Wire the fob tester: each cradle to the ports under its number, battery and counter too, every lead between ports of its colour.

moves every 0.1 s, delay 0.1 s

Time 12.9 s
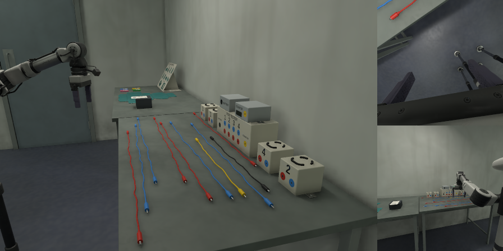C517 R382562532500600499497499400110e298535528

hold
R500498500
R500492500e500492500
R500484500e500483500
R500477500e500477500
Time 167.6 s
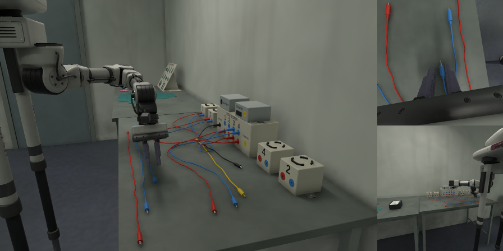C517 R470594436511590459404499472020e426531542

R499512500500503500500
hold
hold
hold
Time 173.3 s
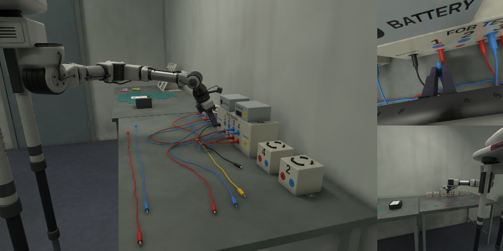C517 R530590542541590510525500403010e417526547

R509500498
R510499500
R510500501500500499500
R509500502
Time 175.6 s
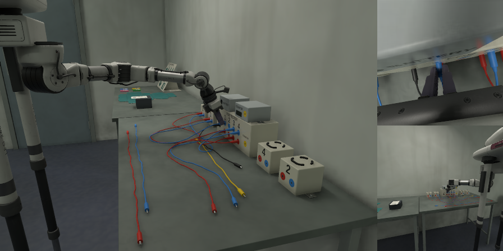C517 R539590543542590510525500403010e424527544

hold
hold
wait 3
R497496499500499500500
R492491498500498500500
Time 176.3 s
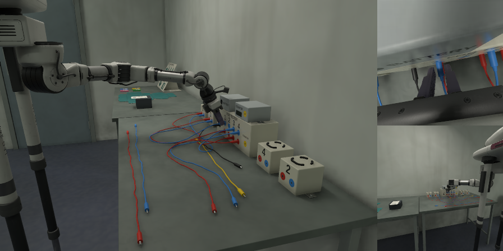C517 R538590543542590510525500403020e423526544

R485484496500497500500
R478478495500495500500
R469476496500492501500e476481510
R461478499500489501500e469480511
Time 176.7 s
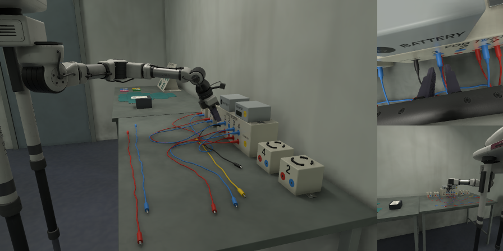C517 R532584541542590513529500404020e418523546

R452484503500485500500e463481511
R445490508500482500500e456487511
R440496511500479501500e454489509
R437500514500476501500e452490507
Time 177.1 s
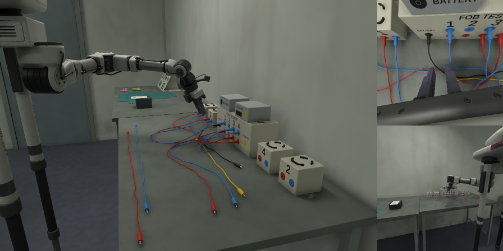C517 R513576543538590521549500413020e402515551

R434502515499475501500e452493504
R434502515499475500500e451493501
R434504515500475500500e453493498
R434506514500476501500e453496496
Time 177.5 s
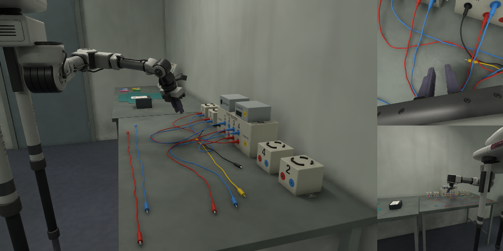C517 R482576550527590534579499439020e377511553

R434507514500476501500e454497493
R434509514499475501500e453500491
R434510515499475501500e453500488
R434510514500476501500e454503486
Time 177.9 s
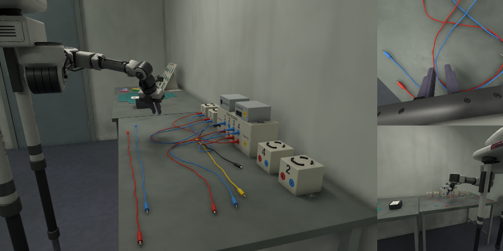C517 R454579556513591540596500470020e356511549

R437512513500476501500e457502484
R443514512500477500500
R455519509500480500500
R467522506500483501500
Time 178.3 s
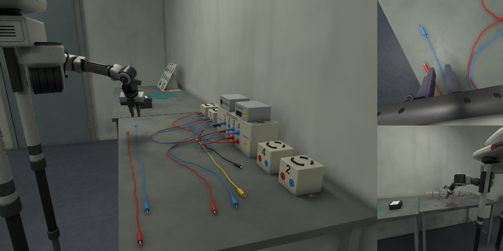C517 R431584561500591542600500501020e343512544

R481526503500487501500
R492525502500491500500e504512503
R498519501500494500500
R499512501500496500500
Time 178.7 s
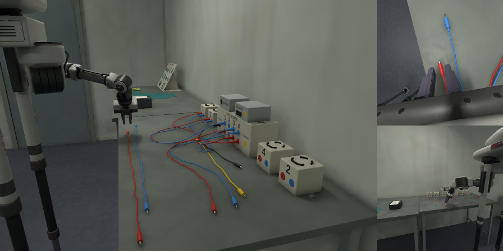C517 R421594562491591541598500521020e339518543

R500507499
hold
R501500500
hold
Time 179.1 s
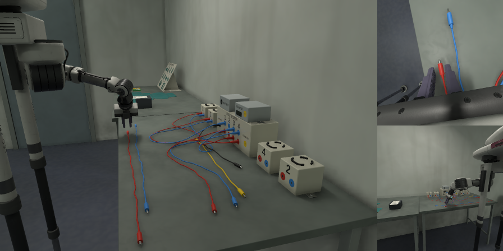C517 R421598562489591541597500524020e340520543

hold
R500503500
R499507500
R499512500
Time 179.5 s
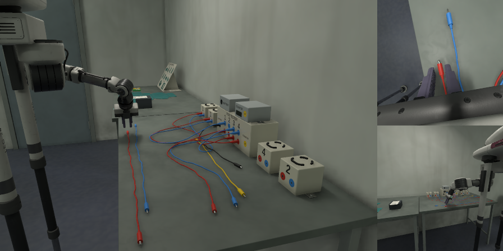C517 R421598562489591541597500524020e340520543

R500515500500499500500
R500514500
R500512500
R500508499
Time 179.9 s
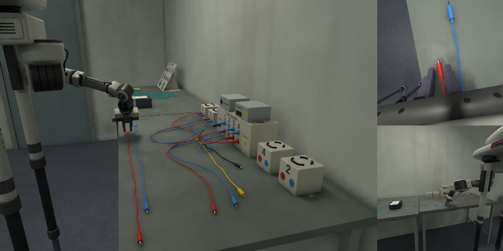C517 R421604562489591541597501525020e341524544

R500505499
R500502500
hold
R500500501500500500480
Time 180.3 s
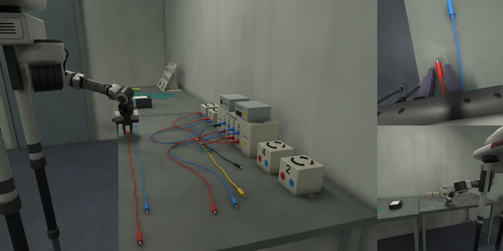C517 R421606562489591541597500525020e341526544

hold
hold
hold
hold
hold
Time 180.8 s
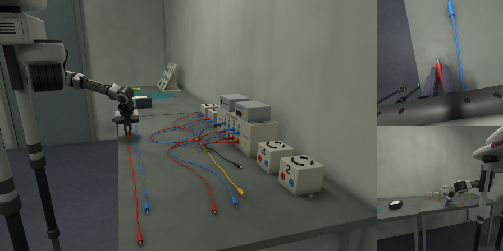C517 R421606562489591541597500525010e341526544

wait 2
R500495499
R500488499500501500500e499489500
R500478500500503500500
R501471499500505500500
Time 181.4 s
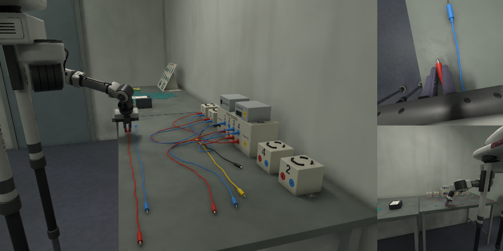C517 R421603562490591541597500524010e341524544

R505465498500506500500
R512464496500509500500e501478499
R525470493500512500500e512481505
R538478489500516500500e524488511
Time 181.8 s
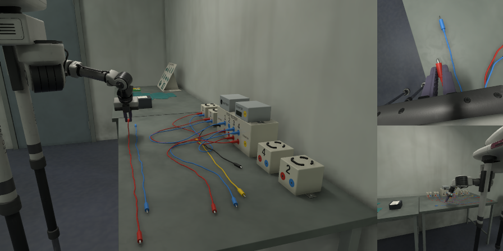C517 R425588561494591542599500512010e339515543

R550486486500520500500e535493515
R558493483500522500500e544498517
R563496481500523500500e549501516
R564496480500523500500e549502514
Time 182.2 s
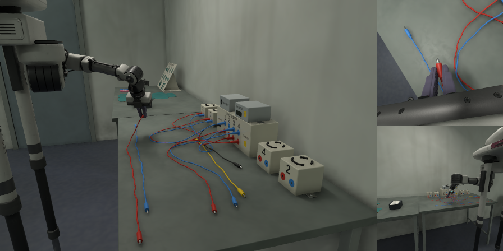C517 R447583554507591542599501483010e353512549

R563497480500523499500e548504510
R564497480500524499500e548503507
R564500480500524500500e547504505
R563501480500523500500e547506502
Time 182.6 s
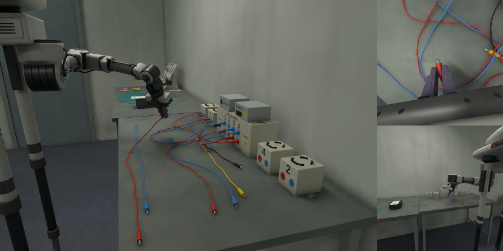C517 R478582544522591536584501446010e381513554

R563503480500523499500e546507499
R563504480500524499500e546507496
R563505480500524499500e547508493
R561506481500523499500e545511491
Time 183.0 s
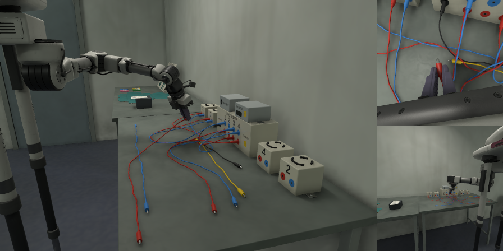C517 R505583535533591526560501420010e401516552

R556509484500521499500e539510490
R548513487500519499500
R538519493500515500500
R529523498500512500500
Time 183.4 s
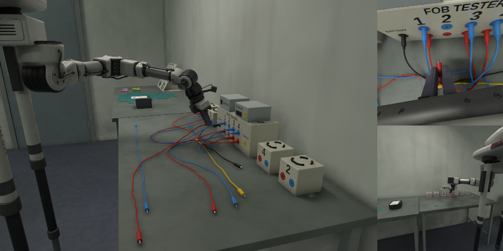C517 R526589529540591515536500407010e417522547

R520526501500509499500
R513525503500506499500e510513495
R508519503500504500500e507509496
R505512502500503500500
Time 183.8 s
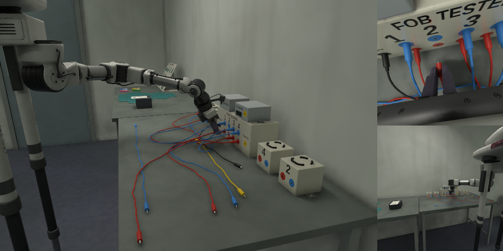C517 R532598530541590511526500404010e421527545

R503505501
hold
hold
R499500500
R500500500
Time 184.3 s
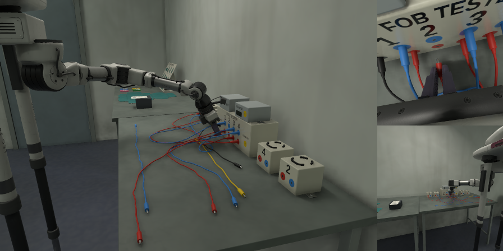C517 R533600530542590510524500403010e422529544

R503500500
R507500500
R510500500
R511499500
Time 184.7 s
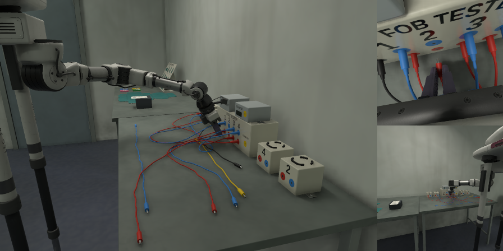C517 R535600530542590510525500403010e424529544

R511499500
R509500501
R508500502
R508500502
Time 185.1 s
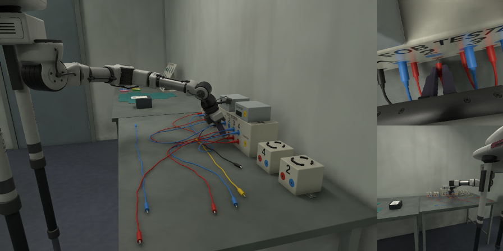C517 R539600530542590511525500403010e427530541

R508500502
R509500503
R510500503
R508500502
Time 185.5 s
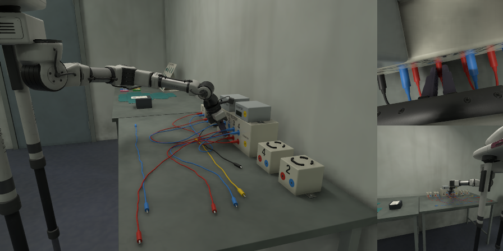C517 R542600531540591510525500403010e430530539

R508500502
hold
hold
R503500501e500498501
R500500500e496497503
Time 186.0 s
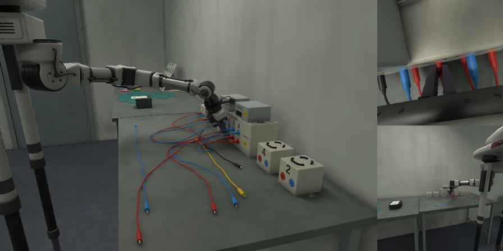C517 R542600531540591510525500403010e430530539

R499500500e496498503
hold
hold
hold
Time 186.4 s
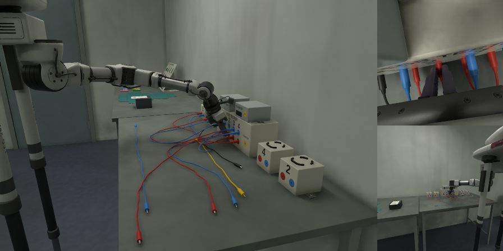C517 R542600531542590511525500403010e430530540

R499500499500500500510
hold
hold
hold
hold
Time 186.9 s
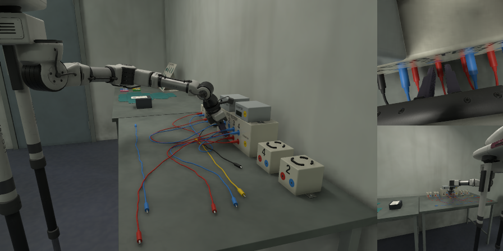C517 R541600531542590511525500403020e429530540

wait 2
R497496500500499500500
R493491499
R487484497500498500500
R481480496500496500500
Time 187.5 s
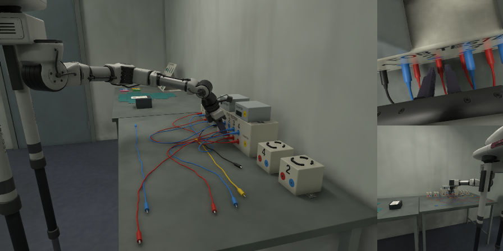C517 R538596530541590511526500404020e427527542

R474476497500494500500
R468475501500492500500e475480513
R463479509500489501500e470481513
R458485517500486501500e465484513
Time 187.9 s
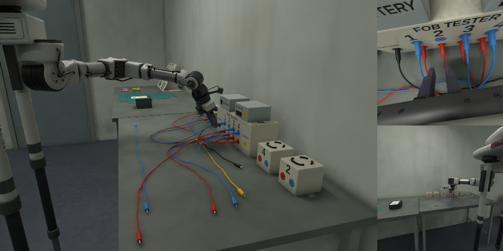C517 R527587530541590516535500406020e419522546

R453491525500483500500e462489512
R449495530499482501500e458491511
R448495533499481501500e457491509
R447496534500480500500
